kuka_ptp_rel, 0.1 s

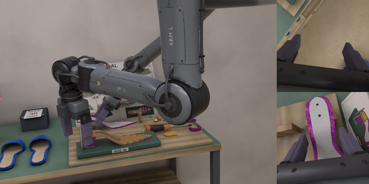R joints 51 12 -83 32 -23 7 -128, 653 -95 59, 44 47 -77, 74 -68 0, 71. L joints -7 -1 -1 109 13 -100 71, 395 239 152, 4 -5 -100, -99 13 -5, 94. Torso joints 664. Base. Camera -291 793 504, 60 -76 -25, -79 -61 -7

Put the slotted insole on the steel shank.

R: PTP_REL {A1 0.02, A2 -0.03, A3 -0.01, A4 -0.06, A5 0.00, A6 0.03, A7 0.00}
R: GRIP(67.5)
